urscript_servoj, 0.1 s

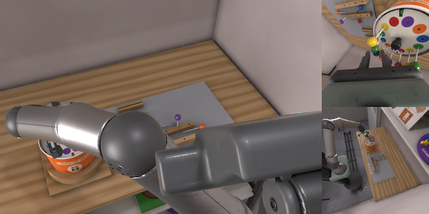R joints -62 33 -25 95 -38 61 64, 537 253 218, 48 -55 -69, 19 83 -52, 31. Torso joints 528. Camera -118 286 944, 61 -28 -74, -39 -92 3
servoj([-1.0887, 0.5681, -0.4450, 1.6508, -0.6715, 1.0683, 1.1175])
rq_move(182)
set_torso([0.528])

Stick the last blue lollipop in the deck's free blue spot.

servoj([-1.0509, 0.5109, -0.4032, 1.6393, -0.6512, 1.1366, 0.9114])
